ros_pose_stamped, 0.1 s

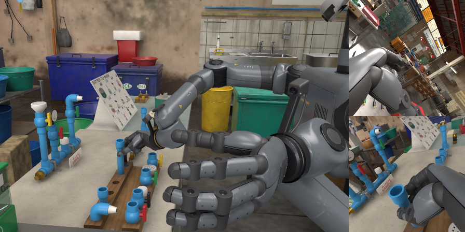R 687 -135 72, 82 8 -56, 11 -99 1, 16, tips 17 27 123, 25 60 124, 6 60 124, -13 40 66. L 495 504 343, 100 0 7, 0 -100 1, 96, tips 17 13 122, 29 -106 123, 6 -107 125, -18 -107 121. Base. Camera 500 805 479, 1 -96 -29, -100 -2 2
right_pose: {position: {x: 0.6874, y: -0.1351, z: 0.0716}, orientation: {x: -0.883, y: -0.049, z: -0.467, w: 0.022}}
right_gripper: {position: 0.0161}
right_thumb: {thumb_x: 0.0166, thumb_y: 0.0273, thumb_z: 0.1234}
right_index: {index_x: 0.0246, index_y: 0.0596, index_z: 0.1245}
right_middle: {middle_x: 0.0056, middle_y: 0.0602, middle_z: 0.1243}
right_ring: {ring_x: -0.0131, ring_y: 0.0400, ring_z: 0.0657}
left_pose: {position: {x: 0.4954, y: 0.5036, z: 0.3435}, orientation: {x: 0.681, y: 0.004, z: 0.732, w: 0.003}}
left_gripper: {position: 0.0960}
left_thumb: {thumb_x: 0.0168, thumb_y: 0.0126, thumb_z: 0.1220}
left_index: {index_x: 0.0291, index_y: -0.1060, index_z: 0.1235}
left_middle: {middle_x: 0.0056, middle_y: -0.1069, middle_z: 0.1246}
left_ring: {ring_x: -0.0180, ring_y: -0.1070, ring_z: 0.1210}
base: {forward: 0.0000, left: 0.0000, turn_left: 0.000}

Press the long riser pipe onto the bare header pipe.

right_pose: {position: {x: 0.6875, y: -0.1350, z: 0.0735}, orientation: {x: -0.882, y: -0.049, z: -0.467, w: 0.022}}
right_gripper: {position: 0.0002}
right_thumb: {thumb_x: 0.0196, thumb_y: 0.0558, thumb_z: 0.1128}
right_index: {index_x: 0.0236, index_y: 0.0455, index_z: 0.1198}
right_middle: {middle_x: 0.0056, middle_y: 0.0474, middle_z: 0.1185}
right_ring: {ring_x: -0.0131, ring_y: 0.0400, ring_z: 0.0627}
left_pose: {position: {x: 0.4953, y: 0.5035, z: 0.3436}, orientation: {x: 0.681, y: 0.004, z: 0.732, w: 0.003}}
